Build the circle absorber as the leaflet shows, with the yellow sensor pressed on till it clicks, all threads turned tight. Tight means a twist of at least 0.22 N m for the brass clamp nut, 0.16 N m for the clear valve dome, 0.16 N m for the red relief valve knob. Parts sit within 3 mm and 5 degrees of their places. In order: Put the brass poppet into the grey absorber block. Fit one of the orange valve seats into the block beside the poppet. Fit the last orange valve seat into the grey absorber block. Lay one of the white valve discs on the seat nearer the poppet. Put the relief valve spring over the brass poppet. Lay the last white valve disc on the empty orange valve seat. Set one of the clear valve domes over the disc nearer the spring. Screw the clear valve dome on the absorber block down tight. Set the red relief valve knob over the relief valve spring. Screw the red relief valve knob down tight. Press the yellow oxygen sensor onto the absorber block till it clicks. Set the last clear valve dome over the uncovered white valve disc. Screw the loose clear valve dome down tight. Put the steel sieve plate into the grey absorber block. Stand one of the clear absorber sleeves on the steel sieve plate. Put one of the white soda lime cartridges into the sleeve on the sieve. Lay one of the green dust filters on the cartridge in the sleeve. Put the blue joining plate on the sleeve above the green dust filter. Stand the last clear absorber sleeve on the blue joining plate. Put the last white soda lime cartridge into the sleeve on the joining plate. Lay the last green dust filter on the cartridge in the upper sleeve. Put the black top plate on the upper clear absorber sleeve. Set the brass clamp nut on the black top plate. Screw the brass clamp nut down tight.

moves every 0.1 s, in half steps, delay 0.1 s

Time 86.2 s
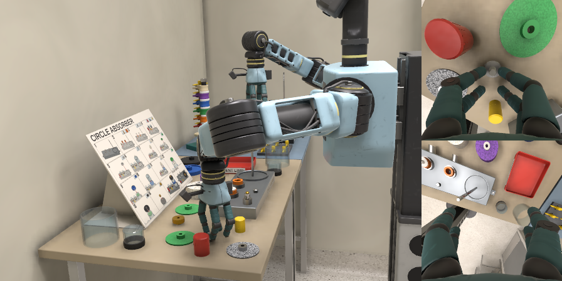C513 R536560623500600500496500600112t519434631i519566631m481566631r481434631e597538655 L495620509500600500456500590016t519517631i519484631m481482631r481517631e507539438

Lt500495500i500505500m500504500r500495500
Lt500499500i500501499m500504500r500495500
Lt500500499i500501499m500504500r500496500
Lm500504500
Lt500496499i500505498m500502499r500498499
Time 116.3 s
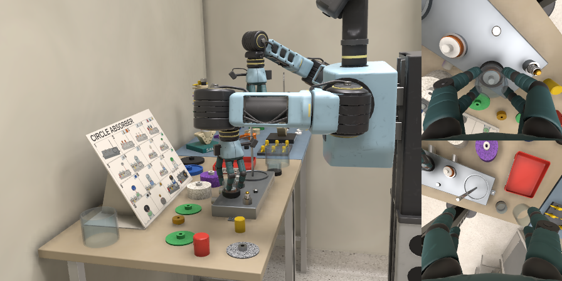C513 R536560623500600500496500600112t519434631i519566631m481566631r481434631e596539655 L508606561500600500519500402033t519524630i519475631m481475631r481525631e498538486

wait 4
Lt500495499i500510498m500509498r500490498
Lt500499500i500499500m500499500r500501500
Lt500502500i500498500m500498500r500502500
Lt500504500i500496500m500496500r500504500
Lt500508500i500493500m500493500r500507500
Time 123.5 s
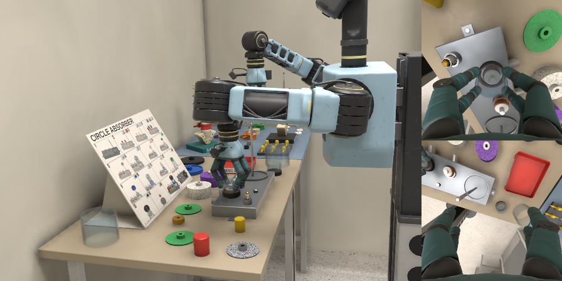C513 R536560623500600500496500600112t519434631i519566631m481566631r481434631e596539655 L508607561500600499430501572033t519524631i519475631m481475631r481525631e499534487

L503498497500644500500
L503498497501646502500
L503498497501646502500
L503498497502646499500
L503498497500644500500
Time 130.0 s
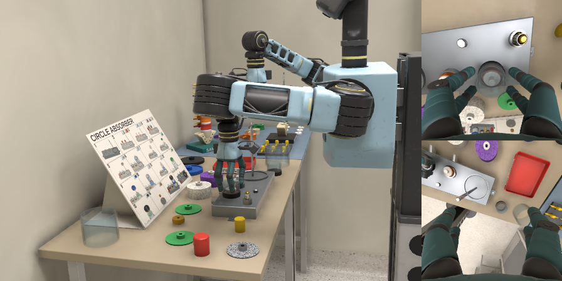C513 R536560623500600500496500600112t519434631i519566631m481566631r481434631e596539655 L508607561500600500459500409052t518534631i519466631m481466631r481534631e499531488

Lt500499500i500502500m500502500r500498500
Lt500494499i500509499m500509499r500491499
Lt500495500i500505500m500505500r500495500
Lm500505500r500495500
Lt500496500i500504500m500504500r500496500
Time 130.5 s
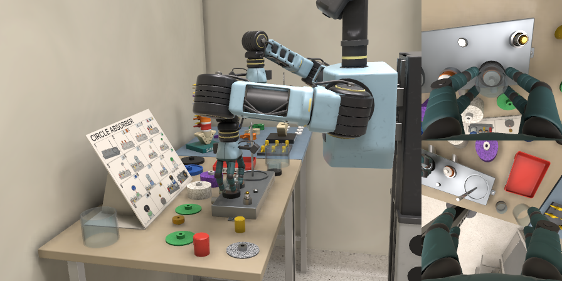C513 R536560623500600500496500600112t519434631i519566631m481566631r481434631e596539655 L508607561500600500459500409039t518528631i519472631m481472631r481527631e499531488

Lt501500500i500501500m500501500r500499500
Lt500495499i500508498m500508498r500492498
Lt500490498i500515496m500516496r500484496
Lt500487497i500520494m500521494r500479494
Lr500481494
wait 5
L503500497500506500500
L503500497500542500500
L503500497500584500500
L503500497500616500500
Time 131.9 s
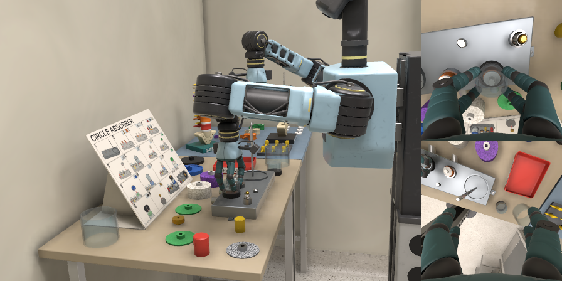C513 R536560623500600500496500600112t519434631i519566631m481566631r481434631e596539655 L508607561500600500449500414033t519525631i519475630m481475631r481525631e499532488

L503500497500630500500
L503500497500634500500
L503500497500634500500e499504498
L503500497500634500500
L503500497500634500500
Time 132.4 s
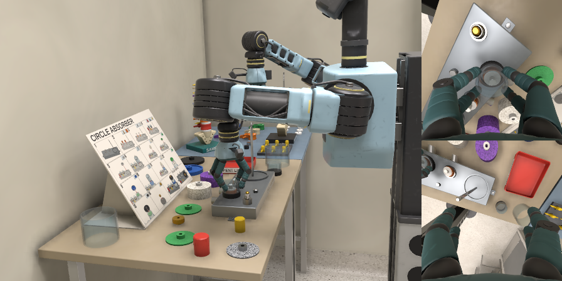C513 R536560623500600500496500600112t519434631i519566631m481566631r481434631e596539655 L508607561500600500402500479033t519525631i519475630m481475631r481525631e499533488

L501500497500634500500
L501500497500636500500
L501500497500636500500
L501500497500634500500
L501500497502634499500
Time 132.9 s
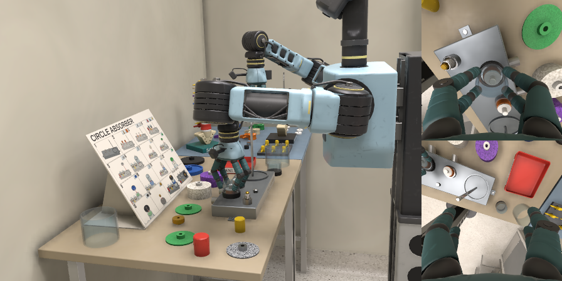C513 R536560623500600500496500600112t519434631i519566631m481566631r481434631e596539655 L508607561500600499427500569033t519525631i519475630m481475631r481525631e499534488

L501500497502634499500
L501500497500634500500
L501500497500634500500
L501500497500634500500e500500500
L501500497502628499500
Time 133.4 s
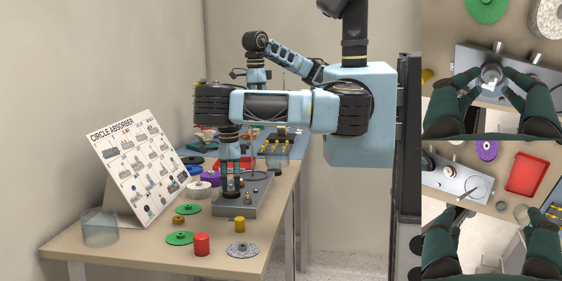C513 R536560623500600500496500600112t519434631i519566631m481566631r481434631e596539655 L508607561500600499524501597033t519525631i519475630m481475631r481525631e499536487

L501500497502592499500
L501500497501550502500t499489497i501518495m501518494r501481494
Li501518495m501518494r501481494
L501500497500506500500i501518495m501518494r501481494
Li501518494m501518494r501481494
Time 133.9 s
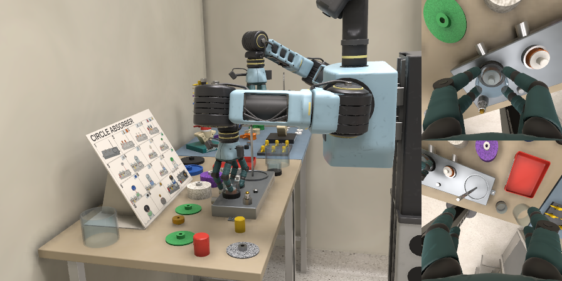C513 R536560623500600500496500600112t519434631i519566631m481566631r481434631e596539655 L508607561500600500567500574033t520525631i519475631m481475631r481525631e499536487

Li501518494m501518494r501481494
Li501518494m501518494r501481494
Lt499495499i501509498m501509498r501490498
Lt500499500i500499500m500499500r500499500
Lt500502500i500498500m500498500r500502500
Lt500504500i500496500m500496500r500504500
Lt500509500i500492500m500492500r500508500
Lt499509500i500492500m500491500r500509500
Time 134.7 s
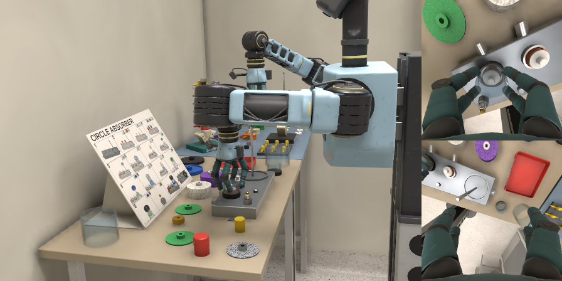C513 R536560623500600500496500600112t519434631i519566631m481566631r481434631e596539655 L508607561500600500568500574038t520527631i519472631m481473631r481527631e499536487

Lt499506500i500494500m500494500r500506500
Li500498500
hold
hold
L503474497
L501448493t500495500i500504500m500505500r500495500
